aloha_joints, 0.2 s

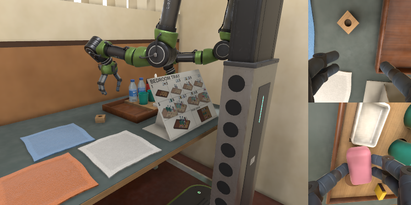R joints -23 0 87 -9 -114 0, 427 -112 95, 27 -5 -96, 88 43 23, 31, tips 0 -24 145, 12 24 147, -12 24 147. L joints 20 4 96 40 -109 83, 471 288 182, 0 0 -100, 3 -100 0, 66, tips 0 42 145, 12 -41 146, -12 -41 146. Torso joints 813. Base. Camera -427 836 448, 69 -66 -31, -69 -72 0
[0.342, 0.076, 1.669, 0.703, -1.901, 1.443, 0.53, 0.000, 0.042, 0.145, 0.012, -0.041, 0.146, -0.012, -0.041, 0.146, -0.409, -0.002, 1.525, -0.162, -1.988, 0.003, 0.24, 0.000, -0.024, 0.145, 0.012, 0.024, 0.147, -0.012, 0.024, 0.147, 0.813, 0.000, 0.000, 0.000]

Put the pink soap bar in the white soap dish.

[0.342, 0.076, 1.669, 0.703, -1.901, 1.443, 0.53, 0.000, 0.042, 0.146, 0.012, -0.041, 0.146, -0.012, -0.041, 0.146, -0.423, 0.055, 1.450, -0.012, -1.992, 0.225, 0.13, 0.000, -0.012, 0.141, 0.012, 0.013, 0.143, -0.012, 0.014, 0.144, 0.813, 0.000, 0.000, 0.000]
